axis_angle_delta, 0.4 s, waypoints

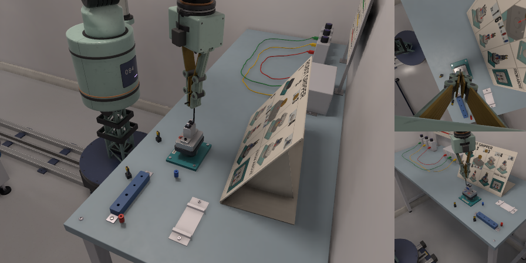R 634 -381 186, 0 -1 -100, 89 -45 0, 3. Camera 928 -1038 629, -31 73 -61, 91 41 2

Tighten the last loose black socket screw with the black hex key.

position: 0.1 0.0 -0.1; rotation: 0.00 0.00 1.00 37.5; gripper: 0.0
